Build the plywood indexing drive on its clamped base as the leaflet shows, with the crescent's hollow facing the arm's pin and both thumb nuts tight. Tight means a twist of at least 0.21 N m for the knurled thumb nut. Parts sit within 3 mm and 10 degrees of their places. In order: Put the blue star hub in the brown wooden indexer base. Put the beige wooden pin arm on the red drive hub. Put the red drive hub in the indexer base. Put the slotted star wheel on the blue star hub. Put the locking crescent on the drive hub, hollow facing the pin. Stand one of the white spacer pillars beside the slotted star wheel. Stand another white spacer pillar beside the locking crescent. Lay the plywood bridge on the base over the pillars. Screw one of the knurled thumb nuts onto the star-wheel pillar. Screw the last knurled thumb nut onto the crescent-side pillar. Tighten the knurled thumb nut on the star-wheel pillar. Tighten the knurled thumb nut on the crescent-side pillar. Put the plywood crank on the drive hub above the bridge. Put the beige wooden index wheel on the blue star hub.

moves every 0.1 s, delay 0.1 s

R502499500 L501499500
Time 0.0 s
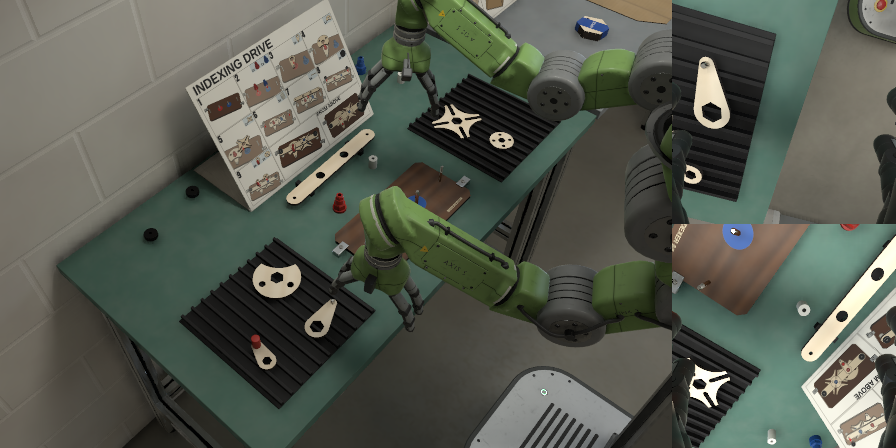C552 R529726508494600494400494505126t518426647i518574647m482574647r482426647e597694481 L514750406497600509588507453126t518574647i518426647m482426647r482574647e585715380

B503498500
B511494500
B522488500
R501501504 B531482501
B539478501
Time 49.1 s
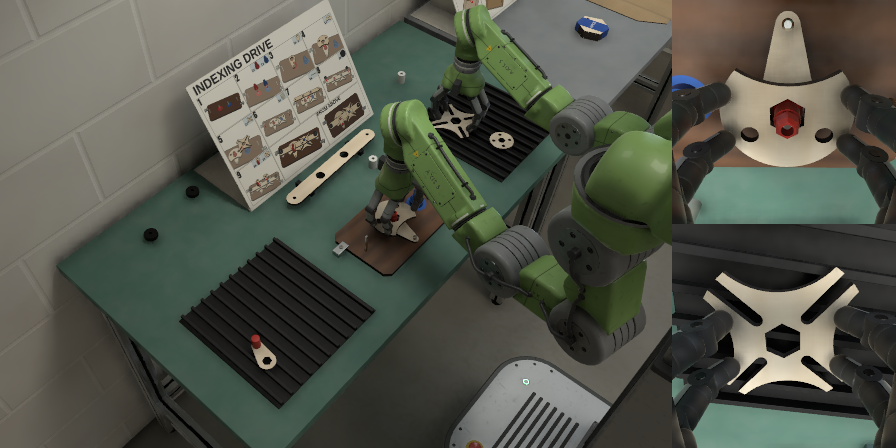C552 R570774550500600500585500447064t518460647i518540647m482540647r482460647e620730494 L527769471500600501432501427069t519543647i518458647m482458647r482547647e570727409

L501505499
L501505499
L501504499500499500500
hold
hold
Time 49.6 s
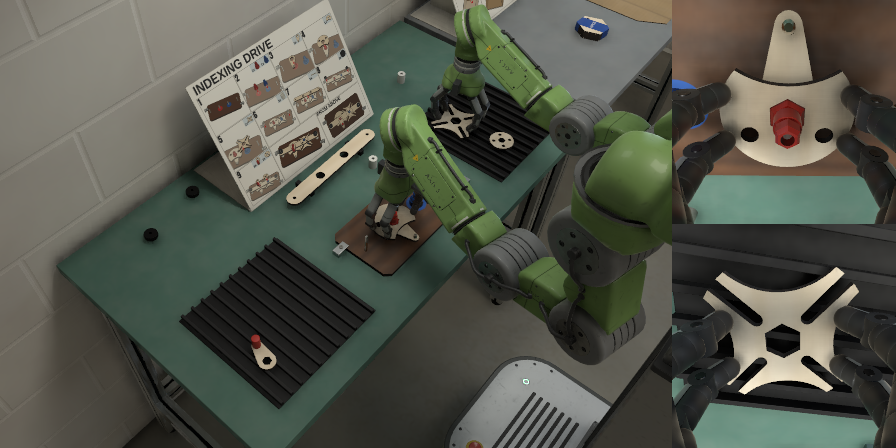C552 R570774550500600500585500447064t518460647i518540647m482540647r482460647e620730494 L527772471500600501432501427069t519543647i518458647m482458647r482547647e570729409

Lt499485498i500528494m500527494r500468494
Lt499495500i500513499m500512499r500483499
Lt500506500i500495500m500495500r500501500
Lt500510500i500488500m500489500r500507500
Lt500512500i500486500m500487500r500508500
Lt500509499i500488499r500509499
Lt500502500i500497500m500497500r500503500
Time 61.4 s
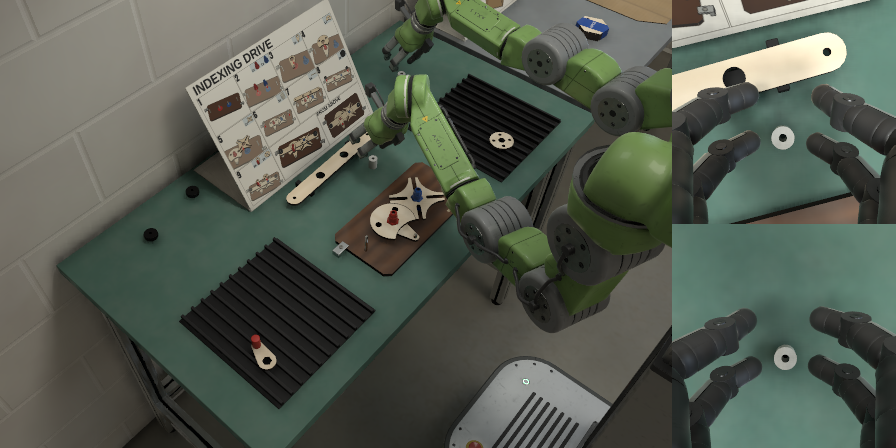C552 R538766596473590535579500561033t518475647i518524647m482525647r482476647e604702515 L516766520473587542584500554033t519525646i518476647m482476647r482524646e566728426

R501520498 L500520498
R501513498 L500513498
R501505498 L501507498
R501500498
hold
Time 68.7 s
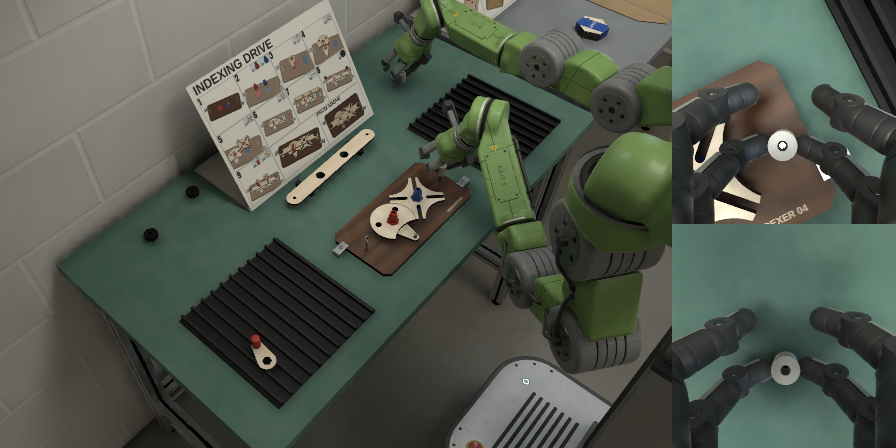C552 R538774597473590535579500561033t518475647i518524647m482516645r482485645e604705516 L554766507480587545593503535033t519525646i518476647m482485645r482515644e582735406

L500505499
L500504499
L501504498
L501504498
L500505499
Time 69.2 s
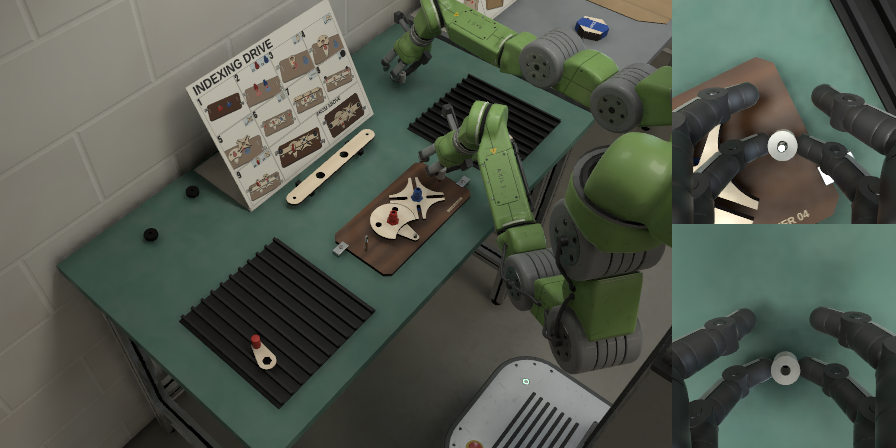C552 R538774597473590535579500561033t518475647i518524647m482516645r482485645e604705516 L554769507480587545593503535033t519525646i518476647m482485645r482515644e582736405

L500505499
L500504498
L501504498
L501504499
L500503499
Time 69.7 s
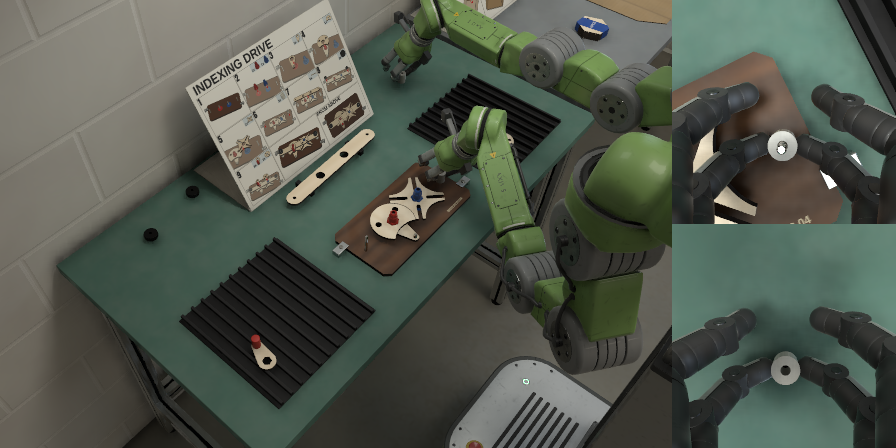C552 R538774597473590535579500561033t518475647i518524647m482516645r482485645e604705516 L554772506480587545593503536033t519525646i518476647m482485645r482515644e582736405

hold
hold
Lm500501499r500501499
Lm500494499r500506499
Lm500494498r500506498
Lm500494498r500506498
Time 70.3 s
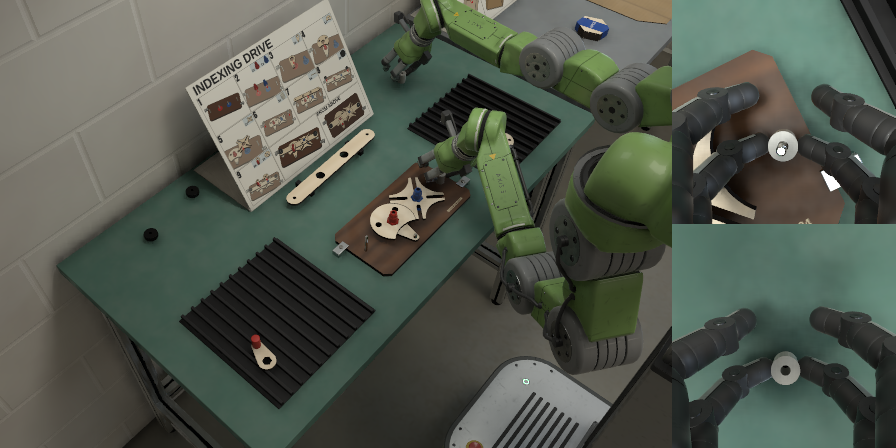C552 R538774597473590535579500561033t518475647i518524647m482516645r482485645e604705516 L554773506480587545593503535033t519525646i518476647m482482644r482518643e582737404

Lm500491501r500509501
Lm500494503r500505503
Lm500497503r500501503
Lr500500502
Lr500500502
hold
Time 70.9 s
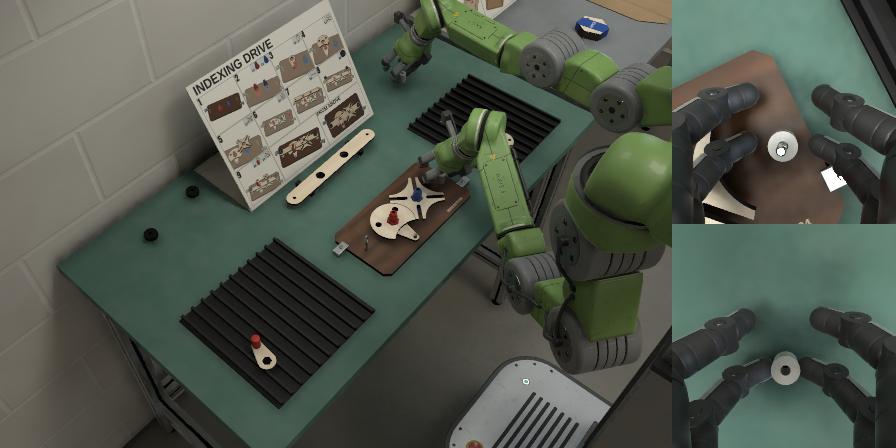C552 R538774597473590535579500561033t518475647i518524647m482516645r482485645e604705516 L554773507480587545593503535033t519525647i518476647m482474646r482526646e582737404

hold
R501483498e501502499 L501484499t500505500i500494499m500496500r500504500
R501467496 L500469498500500501500i500494500
R502456487500499500500 L494458493499501502500i500495500e496492508
R504455474500496499500e502496494 L485456486497503503500e494492509
R506464458499494499500 L473466477495506506500
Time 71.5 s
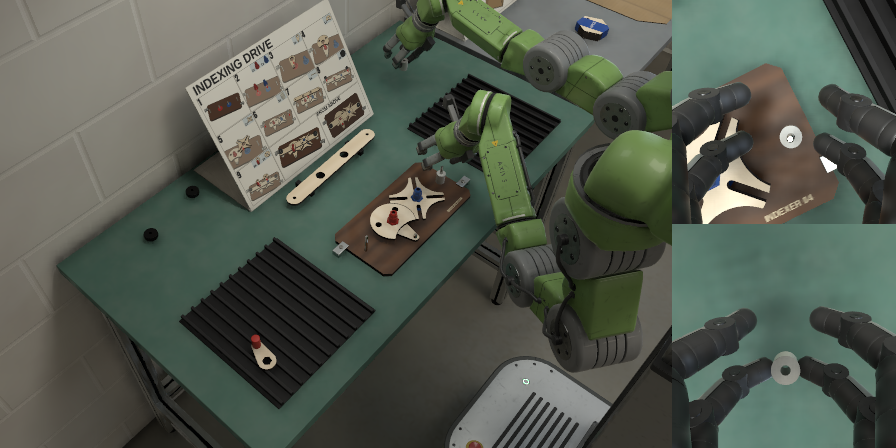C552 R539760593473590534578500562033t518475647i518524647m482516645r482485645e605706513 L552759505479587545594506534043t519530647i518471647m482470646r482530646e582734406

R507478445499493499500 L463479469492509508500
R507488439499491499500 L457489464491510509500
R506491439499491499500 L456493463491510509500
R508495439499491498500 L456496463491510508500
R508496439499491498500 L456496464491509508500
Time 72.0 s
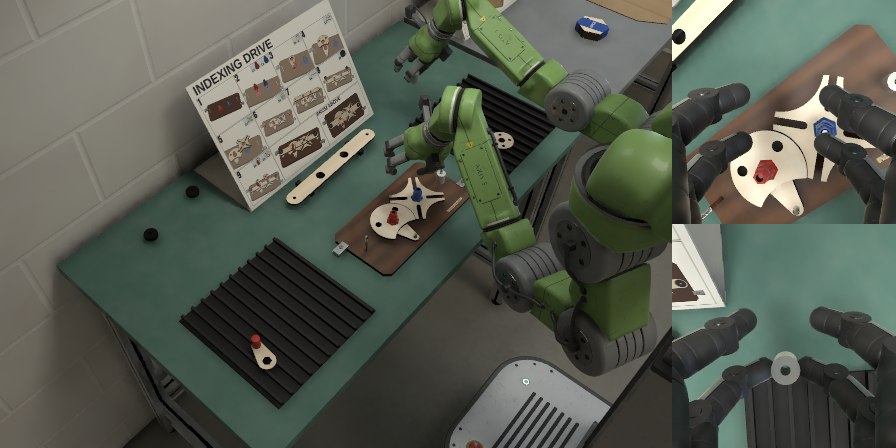C552 R542750563468590530568500573033t518475647i518524647m482516645r482485645e614715495 L531750487473589537596523515044t519530647i518470647m482470646r482530646e578731404

R507497439498491499500 L456497465491509508500
R508498438498491499500 L457498464491509508500e489503497
R508499439499491499500 L460499466491508507500e488504498
R508501439499492499500 L463499469492507506500e488503500
R508502439499492499500 L470499475494505505500
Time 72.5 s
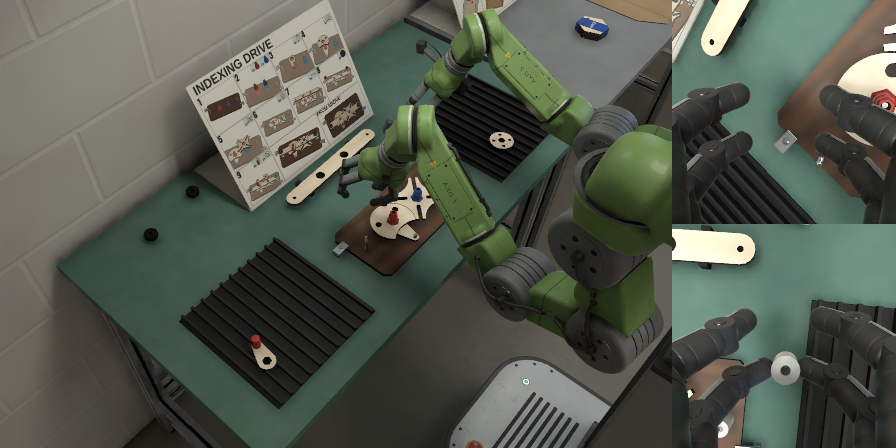C552 R546749531465590524555499583033t518475647i518524647m482516645r482485645e625722477 L507750469467590528593536494044t519530647i518470647m482470646r482530646e573732401

R508503438499491499500 L479499482495504504500
R508503438499491500500 L490499490
R508505439499492500500 L498499497
R509506439499492500500
R508505440499492500500
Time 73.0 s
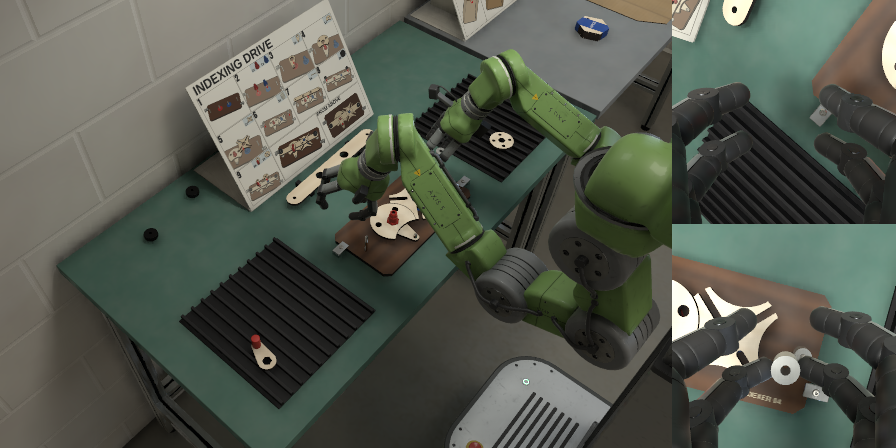C552 R549751497461590519542499591033t518475647i518524647m482516645r482485645e638727463 L499749462464590524591539487044t519530647i518470647m482470646r482530646e569732401

R507505444499492500500
R507505448499492500500
R506503458500494500500
R505502469500496500500
R503502483
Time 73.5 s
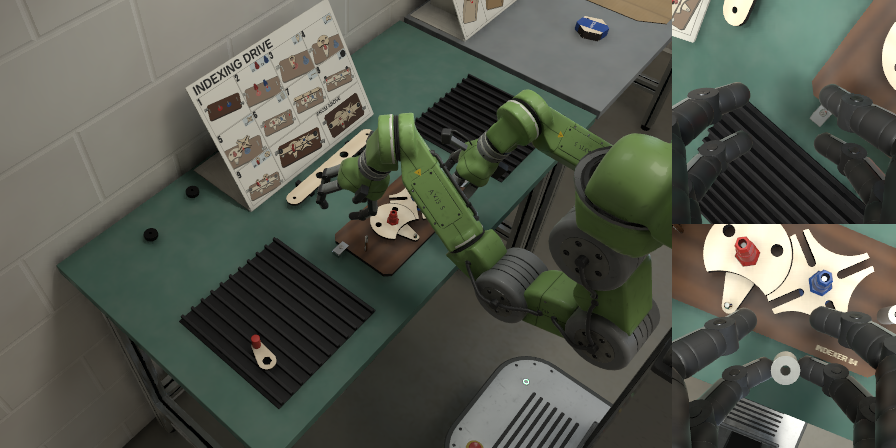C552 R552753471459590514530499595033t518475647i518524647m482516645r482485645e648730458 L499749462464590524591540487044t519530647i518470647m482470646r482530646e569732401

R501501494499499500500
R501500499
hold
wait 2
R501499500
R501500501 L502499500
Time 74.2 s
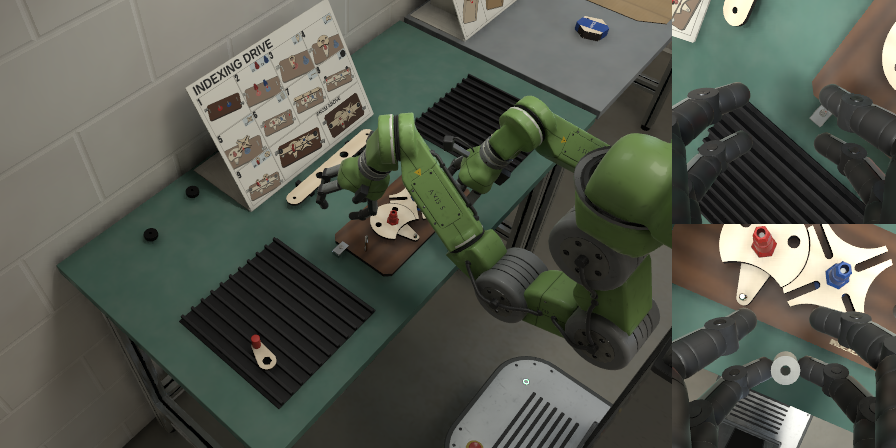C552 R553754468459590513529499596033t518475647i518524647m482516645r482485645e649730457 L499749462464590524591540487044t519530647i518470647m482470646r482530646e569732401

hold
hold
hold
B502503500
B508512500
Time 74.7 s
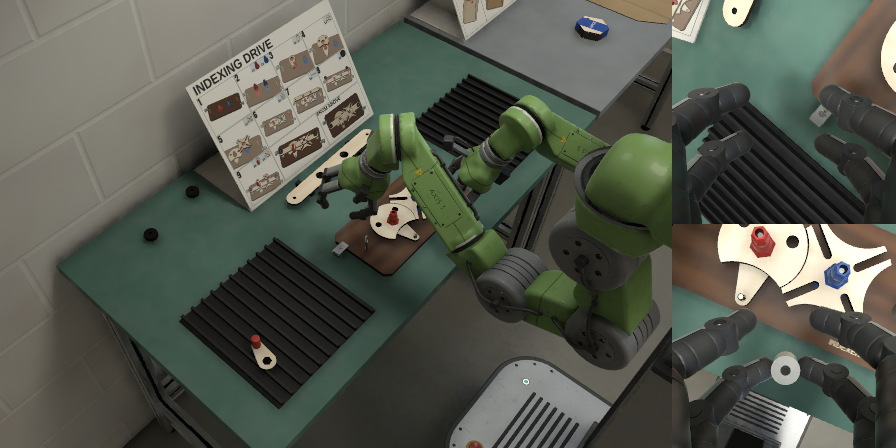C552 R553754468459590513529500596033t518475647i518524647m482516645r482485645e649730458 L500749462464590524591540487044t519530647i518470647m482470646r482530646e570732401

B516523500
B523534500
B528543500
B532548500
B532548500
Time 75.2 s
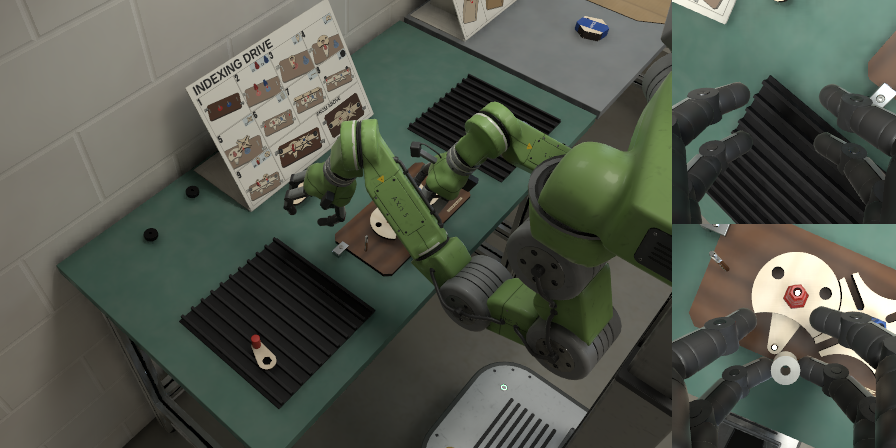C552 R534754463459590513529500596033t518475647i518524647m482516645r482485645e632730453 L480749457464590524591540488044t519530647i518470647m482470646r482530646e553732396

B530545500
B526539500
B519529500
B512518500
hold
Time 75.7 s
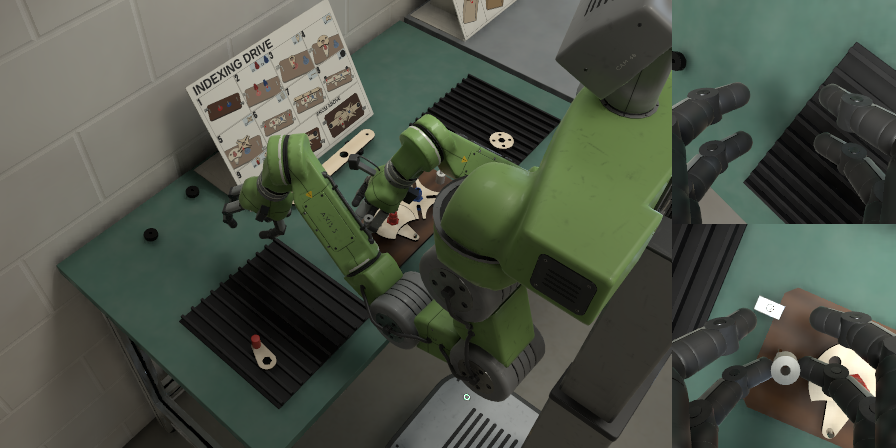C552 R508754457459590513529499596033t518475647i518524647m482516645r482485645e606730446 L455750451465590524591539488044t519530647i518470647m482470646r482530646e527732390

hold
hold
hold
hold
hold
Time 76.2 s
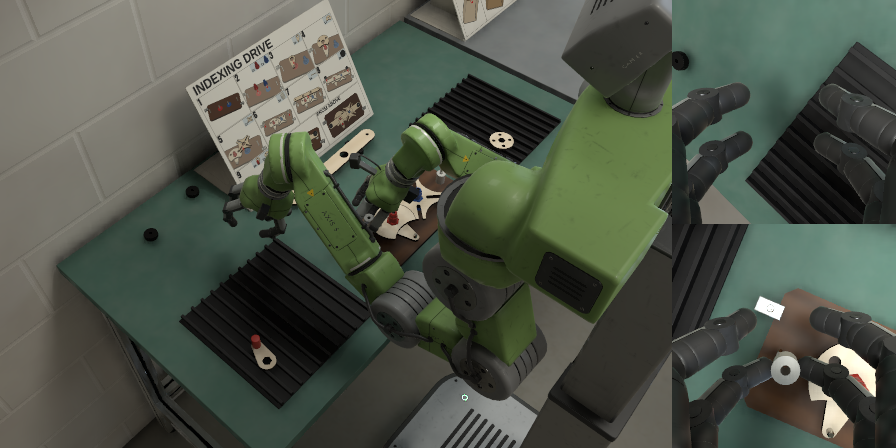C552 R509754457459590513529500596033t518475647i518524647m482516645r482485645e604730446 L456749451464590524591540487044t519530647i518470647m482470646r482530646e525732389

hold
hold
hold
hold
R501504498
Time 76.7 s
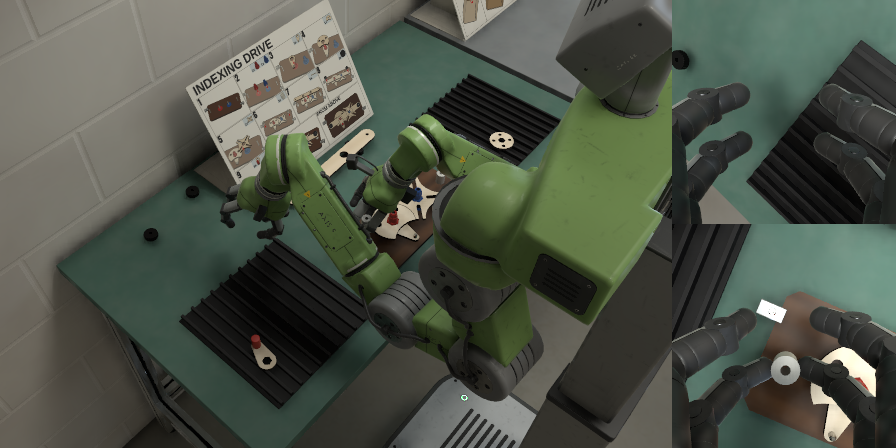C552 R508754457459590513529499596033t518475647i518524647m482516645r482485645e604730446 L455749451464590524591540488044t519530647i518470647m482470646r482530646e525732389

R501509497
R501510497e501510500 Le500499500
R502508497
R502504498
hold
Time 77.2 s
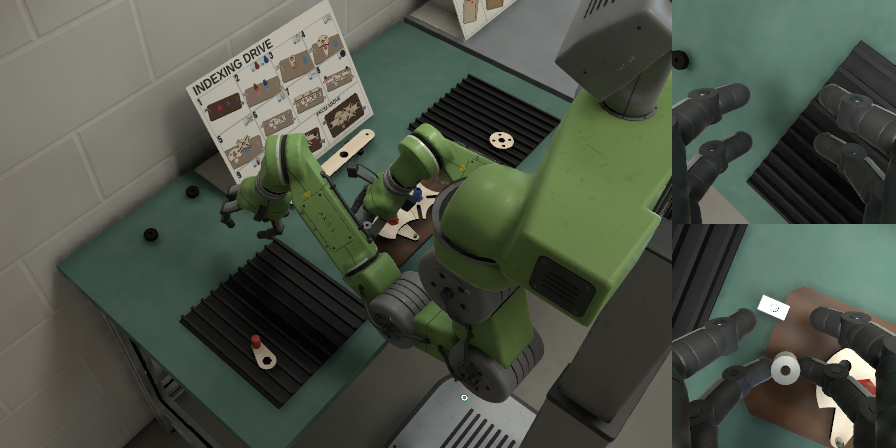C552 R509758456459590513529499596033t518475647i518524647m482516645r482485645e605733446 L455749451464590524591540488044t519530647i518470647m482470646r482530646e525732389

hold
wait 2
R500502499
R500504499
R501505499
R501505500
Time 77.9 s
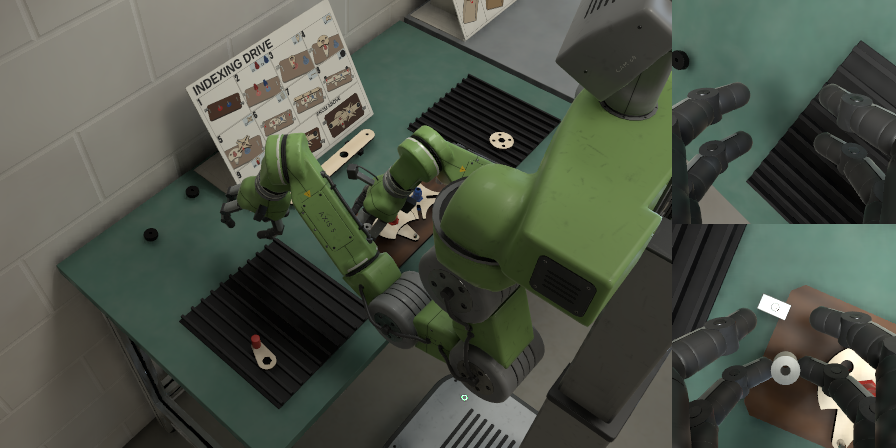C552 R508759456459590513529499596033t518475647i518524647m482516645r482485645e605734446 L455749451464590524591540487044t519530647i518470647m482470646r482530646e525732389

R501505500
R501504499
R501504499
R501505500
R501505500
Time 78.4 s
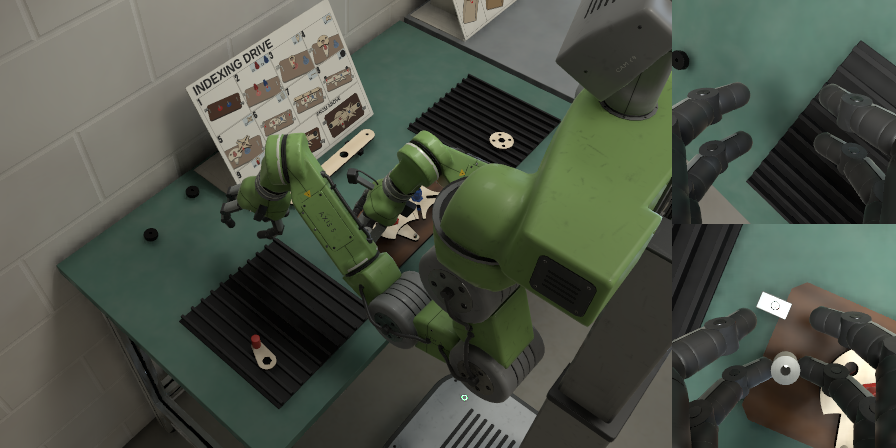C552 R509762456459590513529500596033t518475647i518524647m482516645r482485645e606735446 L455749451464590524591540487044t519530647i518470647m482470646r482530646e525732389

R501505500
R501504499
R501502499
R501501500
hold
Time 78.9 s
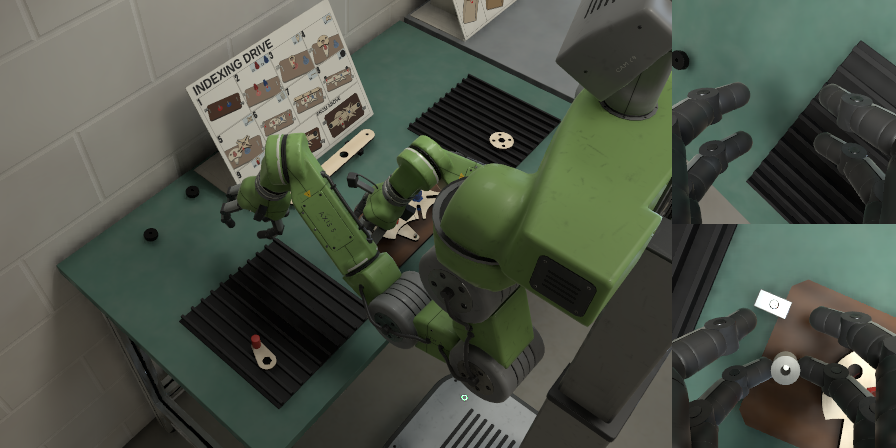C552 R509765456459590513529499596033t518475647i518524647m482516645r482485645e606736446 L455749451464590524591540487044t519530647i518470647m482470646r482530646e525732389

R500500500
R500501499
hold
R502500499
R502500499
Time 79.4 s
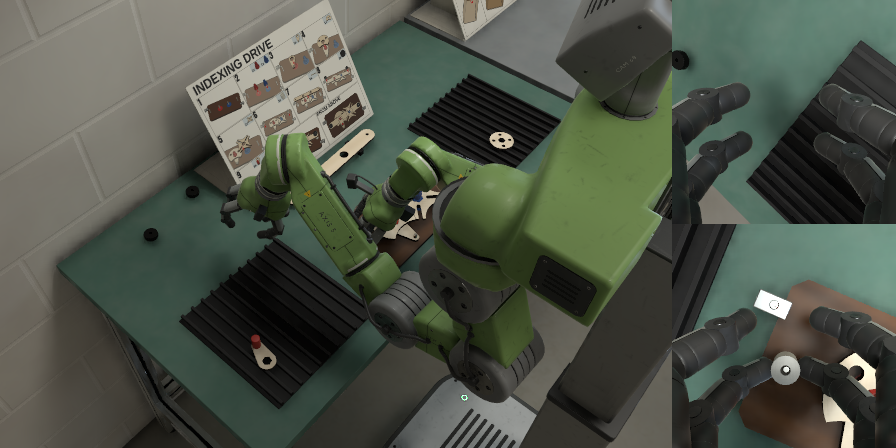C552 R508765456459590513529499596033t518475647i518524647m482516645r482485645e606736446 L455749451464590524591540487044t519530647i518470647m482470646r482530646e525732389

R501502500
R501503500
R501504500
R501504499
R500504499
